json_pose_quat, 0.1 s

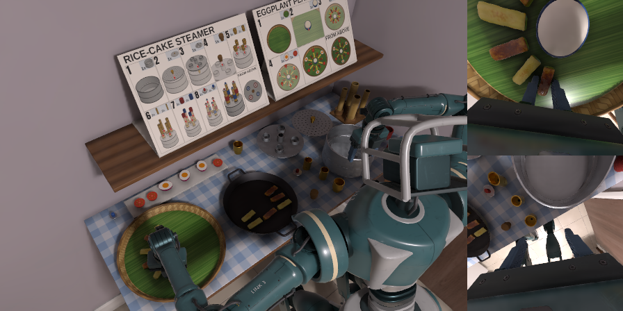R 335 -154 187, 0 0 -100, -4 -100 0, 76. L 233 578 19, 0 0 -100, -25 -97 0, 27. Base. Camera -276 567 1090, 63 -24 -74, -36 -93 0
{"right": {"position": [0.335, -0.154, 0.187], "rotation": [0.002, 1.000, -0.021, -0.002], "gripper": 0.076}, "left": {"position": [0.233, 0.578, 0.019], "rotation": [0.002, 0.992, -0.128, 0.002], "gripper": 0.027}, "base": [0.000, 0.000, 0.000]}

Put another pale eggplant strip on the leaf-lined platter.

{"left": {"position": [0.233, 0.578, 0.028], "rotation": [0.001, 0.992, -0.128, 0.003], "gripper": 0.034}}
